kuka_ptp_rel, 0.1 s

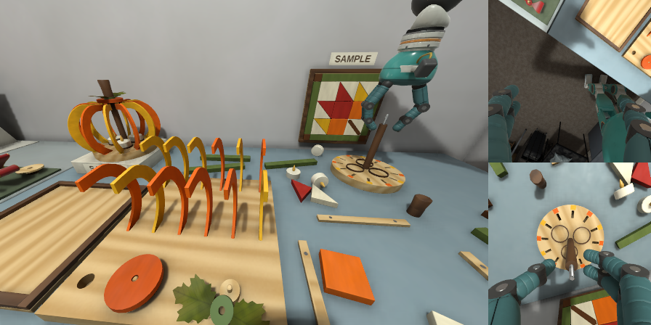R joints 52 99 -50 95 100 -79 -33, 400 -517 127, 0 1 -100, 71 71 0, 36, tips 0 -27 145, 12 26 147, -12 26 147. L joints 107 110 -70 124 -61 101 -49, 299 371 317, 1 0 -100, 0 -100 0, 126, tips 0 75 145, 12 -74 147, -12 -74 147. Torso joints 475. Base. Head -25 29. Camera 190 -39 235, 79 -37 -48, -43 -90 0

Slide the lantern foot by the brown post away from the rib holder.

R: GRIP(35.9)
